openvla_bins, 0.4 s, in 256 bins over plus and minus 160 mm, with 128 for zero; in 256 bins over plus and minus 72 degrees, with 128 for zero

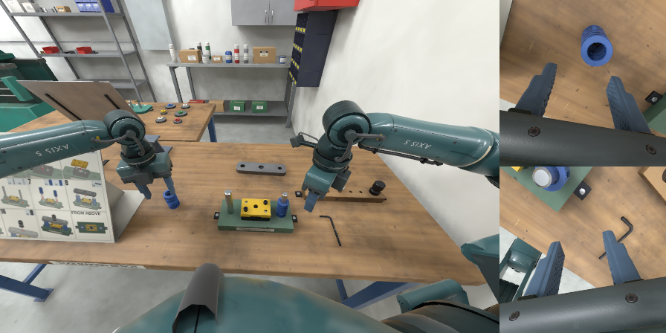R 161 84 420, 0 75 66, 63 -52 58, 43. L -262 75 487, 0 76 65, 97 -16 18, 56. Base. Head -13 41. Camera 475, 0 -75 -66

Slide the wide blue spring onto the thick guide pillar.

128 128 128 128 128 128 100 132 118 142 128 128 128 129 128 128 128 128 128
